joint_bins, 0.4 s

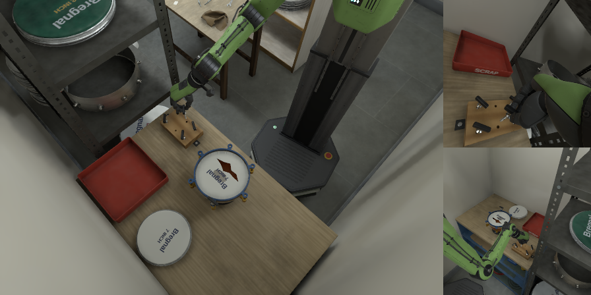R joints 0 29 95 -72 55, 464 -409 143, 0 0 -100, 65 -76 0, 6, tips 15 37 124, 24 58 125, 7 57 126, -10 42 56. Torso joints 895. Base. Camera 944 79 1116, -38 -25 -89, -55 84 0

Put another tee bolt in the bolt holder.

123 126 115 150 123 0 128 128 128 128 128 128 128 128 128 128 128 128 128 128 128 128
